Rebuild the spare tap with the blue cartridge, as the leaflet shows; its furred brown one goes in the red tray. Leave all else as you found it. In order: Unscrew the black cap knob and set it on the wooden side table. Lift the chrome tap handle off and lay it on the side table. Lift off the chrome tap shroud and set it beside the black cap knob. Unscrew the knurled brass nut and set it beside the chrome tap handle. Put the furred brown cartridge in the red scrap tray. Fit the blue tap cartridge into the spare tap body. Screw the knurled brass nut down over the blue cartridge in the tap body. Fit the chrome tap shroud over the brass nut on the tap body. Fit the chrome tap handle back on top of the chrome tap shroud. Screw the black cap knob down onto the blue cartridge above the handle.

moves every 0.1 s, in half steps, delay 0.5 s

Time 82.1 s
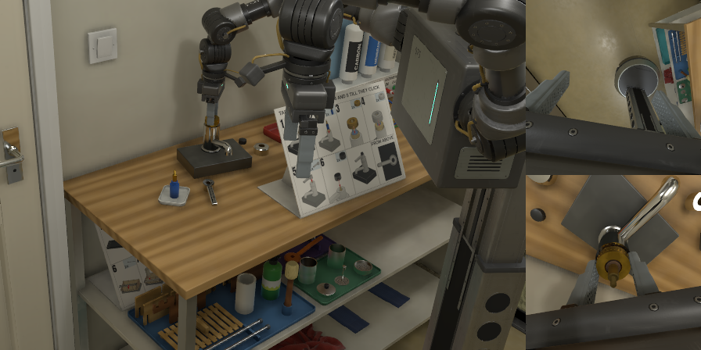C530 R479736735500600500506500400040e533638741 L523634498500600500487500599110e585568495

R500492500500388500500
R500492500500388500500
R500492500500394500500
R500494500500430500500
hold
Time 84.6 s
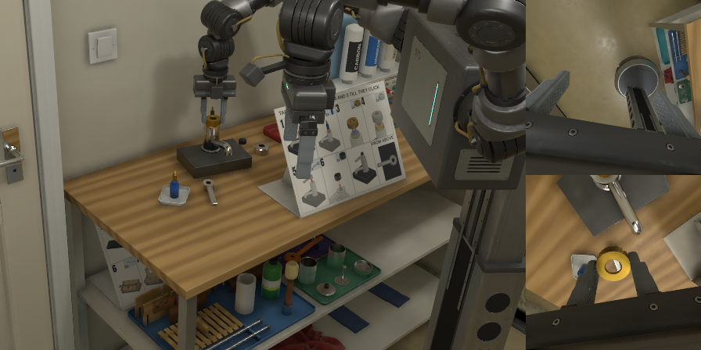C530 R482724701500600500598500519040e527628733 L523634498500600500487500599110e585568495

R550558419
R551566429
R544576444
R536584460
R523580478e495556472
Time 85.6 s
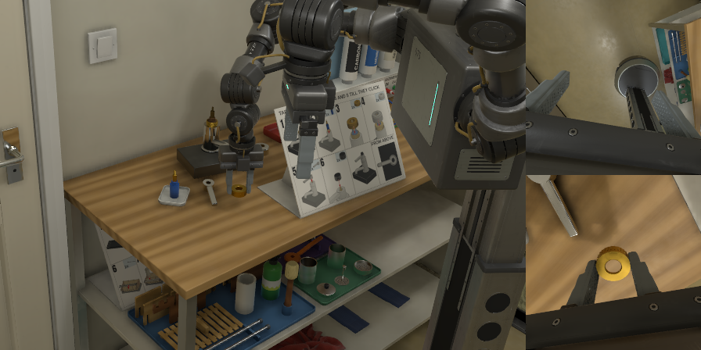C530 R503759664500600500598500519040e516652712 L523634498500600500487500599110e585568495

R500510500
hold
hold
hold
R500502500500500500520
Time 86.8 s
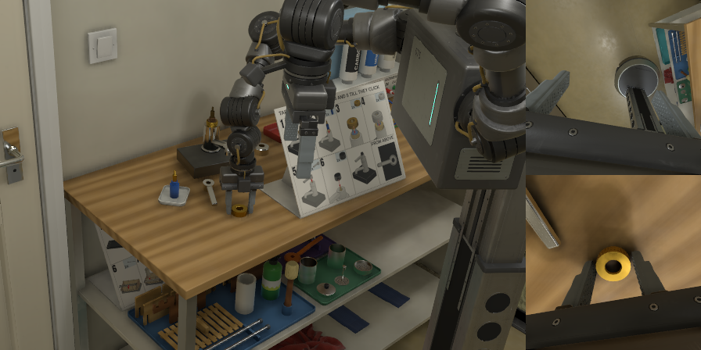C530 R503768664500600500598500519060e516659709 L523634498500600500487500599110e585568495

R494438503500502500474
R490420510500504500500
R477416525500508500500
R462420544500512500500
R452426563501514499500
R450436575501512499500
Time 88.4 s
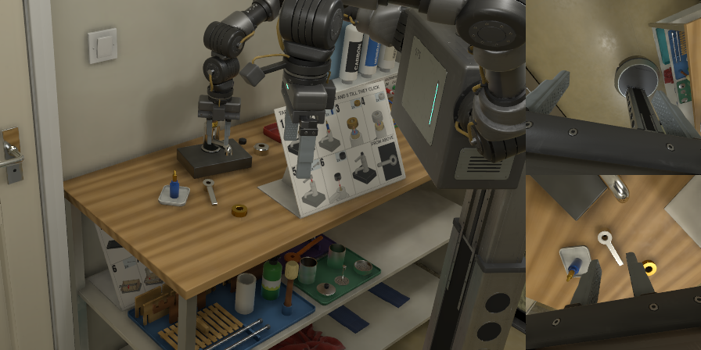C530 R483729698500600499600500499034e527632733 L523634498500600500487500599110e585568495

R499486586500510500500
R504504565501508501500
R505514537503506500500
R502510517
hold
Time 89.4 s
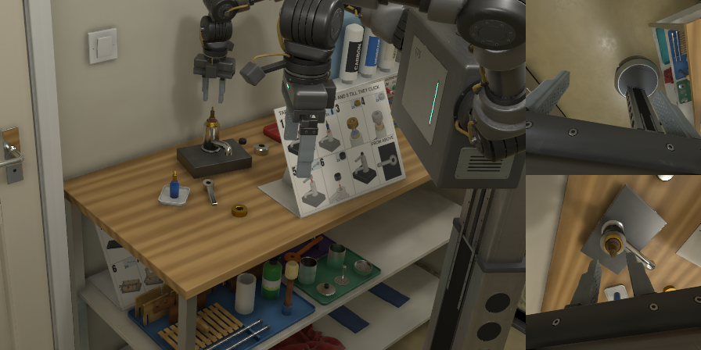C530 R479720736500600500598500482034e535629743 L523634498500600500487500599110e585568495

R499532499
R499528499
R500522500
R501518499499500501500
R501514499
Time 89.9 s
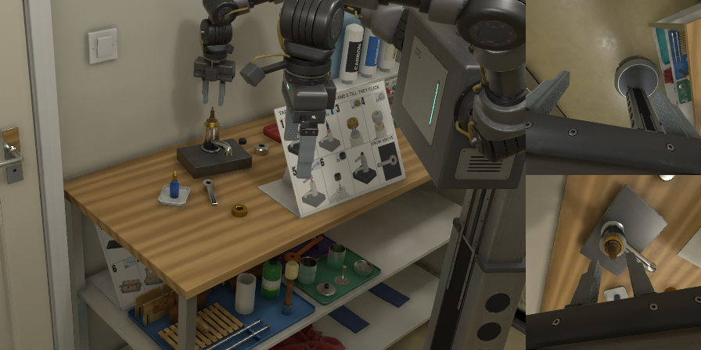C530 R479724736500600500598500482034e535632743 L523634498500600500487500599110e585568495

R501510501
R500506500
R500504500
hold
hold
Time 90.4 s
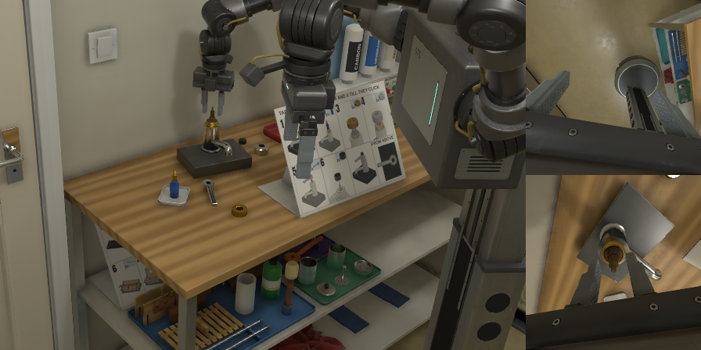C530 R479730735500600500598500482034e534635742 L523634498500600500487500599110e585568495

R500498500500500500466
hold
hold
hold
hold
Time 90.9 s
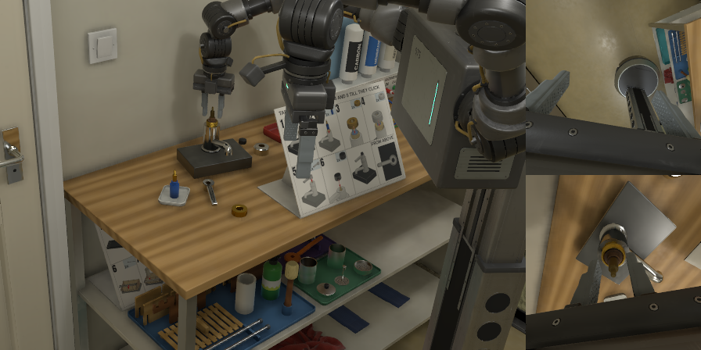C530 R479732735500600500598500482034e534636742 L523634498500600500487500599110e585568495

hold
hold
hold
R501478499
R501454499
R500434500
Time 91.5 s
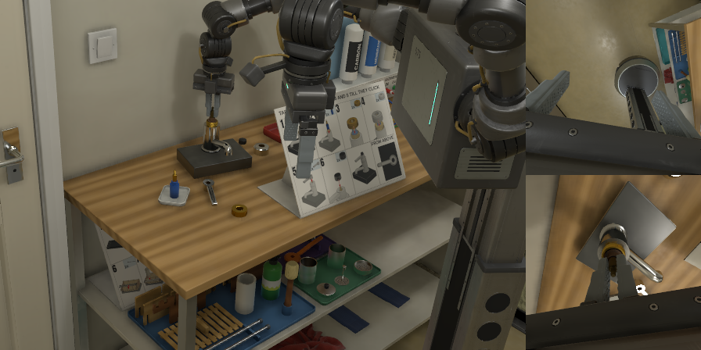C530 R479732735500600500598500482010e534636742 L523634498500600500487500599110e585568495

R501428501
R510440507500502500500e513462507
R521462519501504499500e521474516
R540486536501508499500
R558504552499510499500
R572518564499512499500
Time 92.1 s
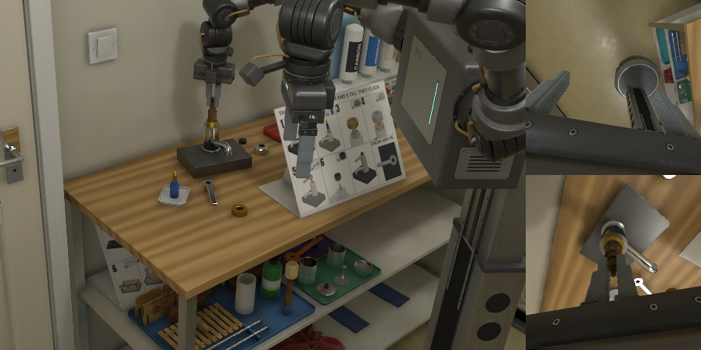C530 R479720735499600500598501482010e536629744 L523634498500600500487500599110e585568495

R578524570500514500500
R578526570500514500500
R578528567500514500500
R578530567500514500500
R578532567500514500500
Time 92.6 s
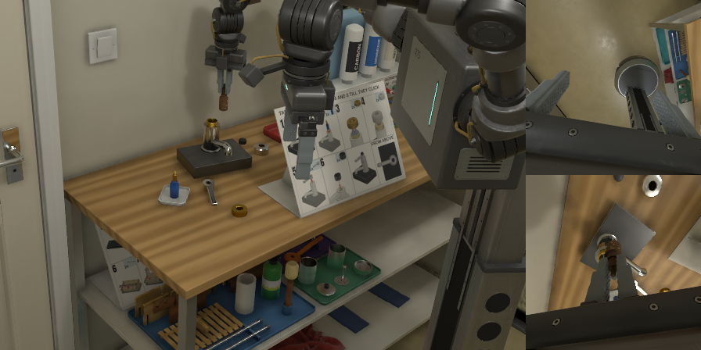C530 R490717746500600500597500475010e547628753 L523634498500600500487500599110e585568495

R576532568500514500500
R578534567500514500500
R576536568501514499500
R575538567501514499500
R572540564500514500500
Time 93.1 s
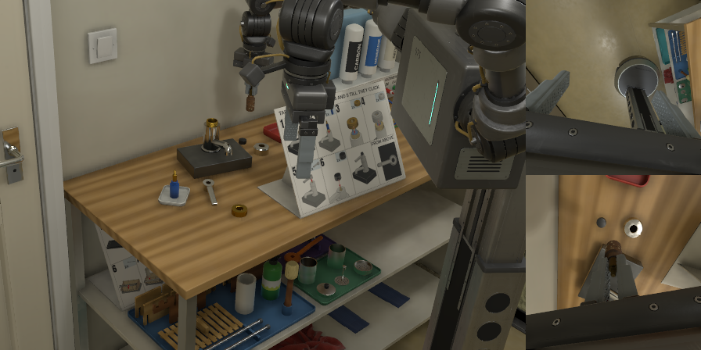C530 R510724763500600500593500463010e567635765 L523634498500600500487500599110e585568495

R568544560500514500500
R551546545501512501500
R535546531503508500500
R517530515500504500500
R504510504500502500500
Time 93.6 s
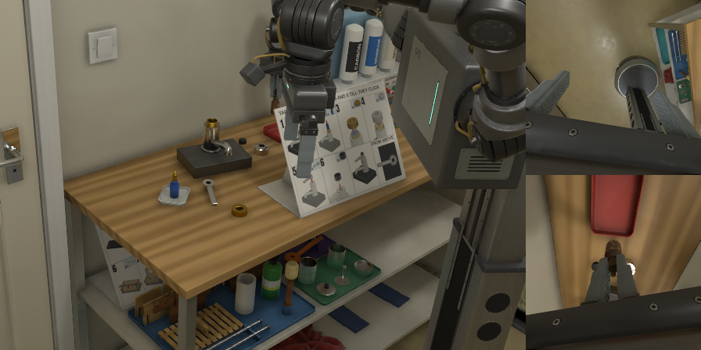C530 R531735782500600499587500450010e585642771 L523634498500600500487500599110e585568495

hold
hold
hold
hold
R500516500
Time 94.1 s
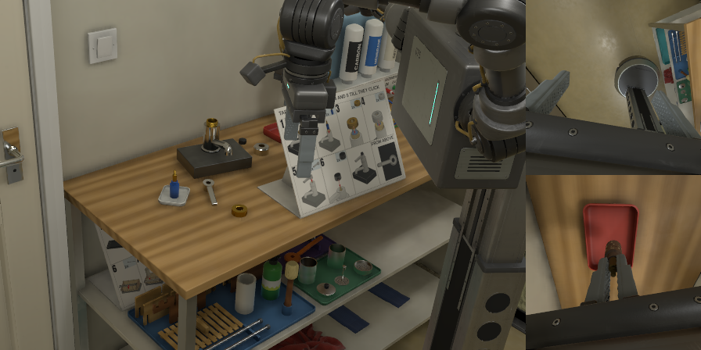C530 R538743788500600500584500446010e588643771 L523634498500600500487500599110e585568495

R499530499
R499536499
R500532500
R503528500
R500522500
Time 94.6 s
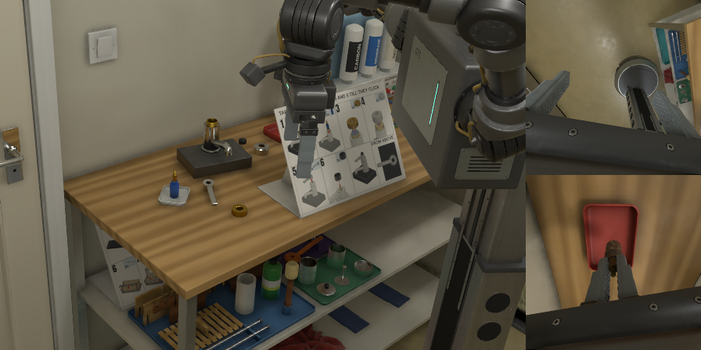C530 R538744788500600500584500445010e588643771 L523634498500600500487500599110e585568495

R500518500
R500514500
R499510499
R500506500
hold
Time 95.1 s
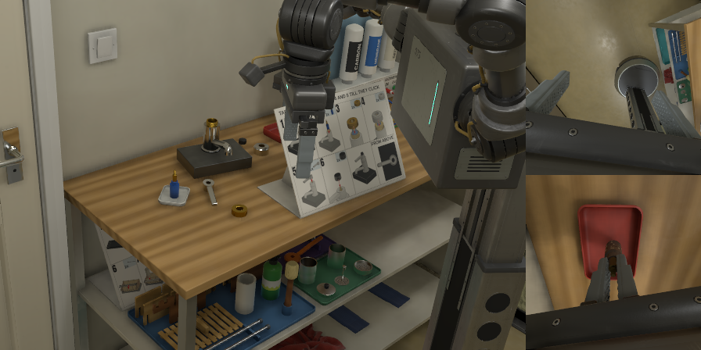C530 R538752788500600500584500446010e583644770 L523634498500600500487500599110e585568495

hold
hold
R500502500500500500523
hold
hold
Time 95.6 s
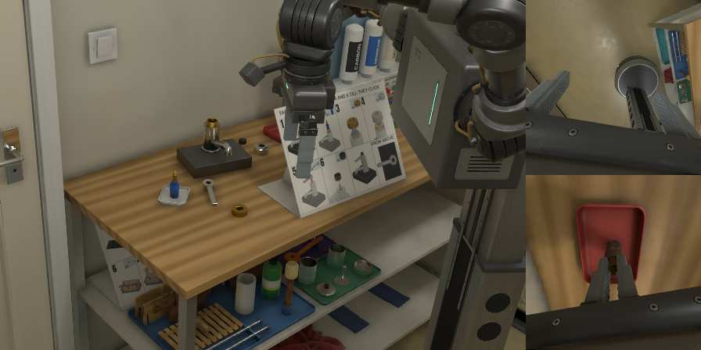C530 R538754788500600500584500446010e581644770 L523634498500600500487500599110e585568495

hold
hold
hold
R501494499
R501474499
R499450499
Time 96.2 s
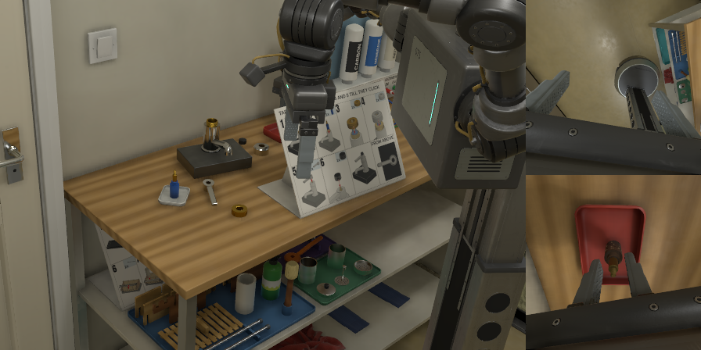C530 R538755788500600500584500446033e581644770 L523634498500600500487500599110e585568495

R499432496
R496424487
R487430460
R473446434
R461466413
R451480400
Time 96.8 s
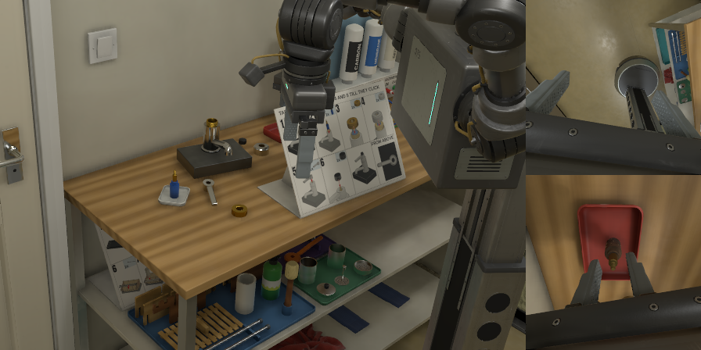C530 R537748788500600500584501446033e587643771 L523634498500600500487500599110e585568495

R447488396
R444494398
R442498398
R441500401
R439502401
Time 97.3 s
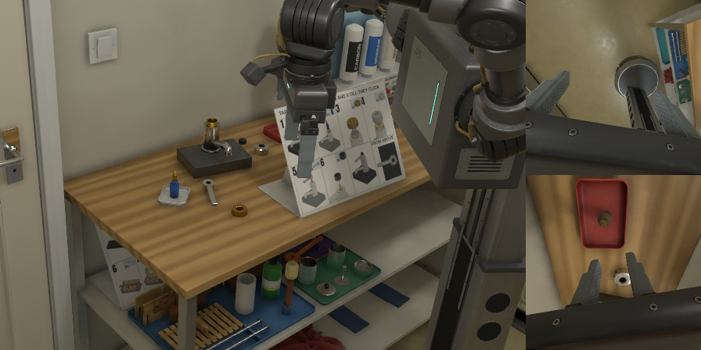C530 R531734773499600500584501446033e586642771 L523634498500600500487500599110e585568495

R437504405
R433504404
R433504404
R433504406
R431506408
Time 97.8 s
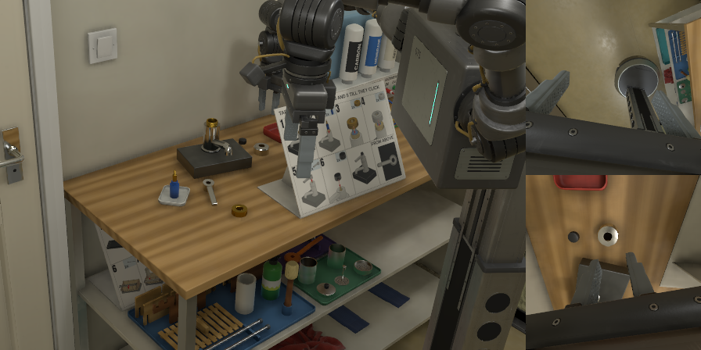C530 R517733747500600501584500445033e566639765 L523634498500600500487500599110e585568495

R429508411
R427508412
R427508412
R426508413e429502411
R423510413
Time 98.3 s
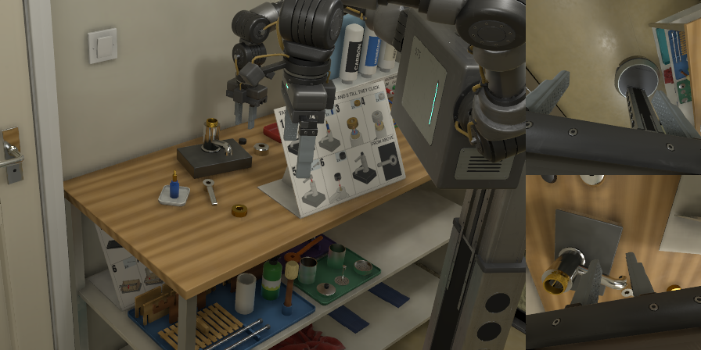C530 R499734722500600500584500445033e542639750 L523634498500600500487500599110e585568495

R420508419
R421512420
R420514425
R431520439
R444520456
